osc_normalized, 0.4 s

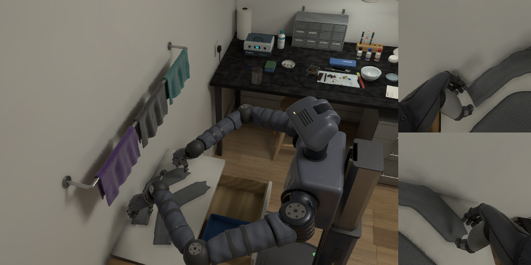R 620 -117 184, 0 1 -100, 87 -49 0, 41, tips 15 19 125, 21 75 125, 4 75 125, -12 76 121, -27 77 110. L 676 182 213, 0 0 -100, -100 -8 0, 38, tips 15 -21 124, 21 -73 126, 4 -73 125, -12 -74 122, -28 -76 109. Base. Camera 104 915 1458, 27 -68 -68, -95 -32 -6

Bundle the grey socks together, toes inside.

[0.035, -0.001, -0.098, -0.001, 0.004, -0.041, 0.15, 0.000, 0.000, 0.000, 0.000, 0.000, 0.000, 0.000, 0.000, 0.000, 0.000, 0.000, 0.000, 0.000, 0.000, 0.000, 0.070, -0.028, -0.201, 0.000, 0.001, 0.028, 0.21, 0.000, 0.000, 0.000, 0.000, 0.000, 0.000, 0.000, 0.000, 0.000, 0.000, 0.000, 0.000, 0.000, 0.000, 0.000, 0.000, 0.000, 0.000]
